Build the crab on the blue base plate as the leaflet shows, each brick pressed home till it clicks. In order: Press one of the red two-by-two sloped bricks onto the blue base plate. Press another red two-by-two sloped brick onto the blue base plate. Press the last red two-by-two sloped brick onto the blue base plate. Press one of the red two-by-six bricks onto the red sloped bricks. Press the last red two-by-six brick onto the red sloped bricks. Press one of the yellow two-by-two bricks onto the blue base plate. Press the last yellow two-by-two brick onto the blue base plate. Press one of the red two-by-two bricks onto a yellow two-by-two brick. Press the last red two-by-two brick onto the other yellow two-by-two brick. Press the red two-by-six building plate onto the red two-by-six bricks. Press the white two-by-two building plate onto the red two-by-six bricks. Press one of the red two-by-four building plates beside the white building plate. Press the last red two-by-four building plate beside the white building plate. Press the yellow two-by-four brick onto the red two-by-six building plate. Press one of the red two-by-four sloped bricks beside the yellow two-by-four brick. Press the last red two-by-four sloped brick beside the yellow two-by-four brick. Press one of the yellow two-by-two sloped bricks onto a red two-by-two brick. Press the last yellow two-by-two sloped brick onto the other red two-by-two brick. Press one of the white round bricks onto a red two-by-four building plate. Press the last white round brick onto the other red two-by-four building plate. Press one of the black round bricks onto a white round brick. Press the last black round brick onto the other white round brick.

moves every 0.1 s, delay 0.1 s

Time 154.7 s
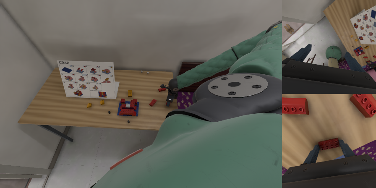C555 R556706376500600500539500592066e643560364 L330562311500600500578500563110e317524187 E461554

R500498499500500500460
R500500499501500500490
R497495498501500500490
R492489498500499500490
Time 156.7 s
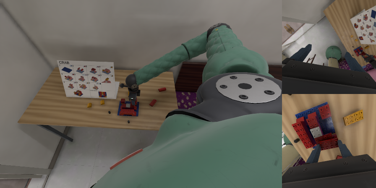C555 R484689368500600500512500599056e595579393 L330562311500600500578500563110e317524186 E461554

R461502494500496500500
R476504497501497501500
R488503498
R496502499
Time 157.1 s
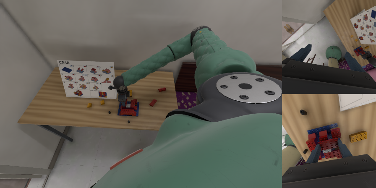C555 R469691366500600500506500600056e579584398 L331562311500600500578500563110e318524186 E461554

R500500500500500500500
hold
hold
R501499499
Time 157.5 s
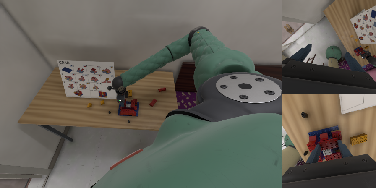C555 R467691366500600500506500600056e577584398 L330562311500600500578500563110e318524186 E461554

hold
R502499499
hold
R502499500
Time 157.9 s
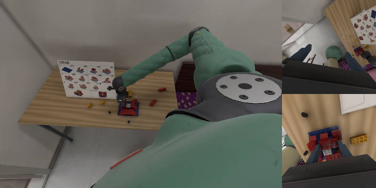C555 R467691365500600500506500600056e578584398 L330562311500600500578500563110e318524186 E461554

hold
hold
R501503500
R501507500
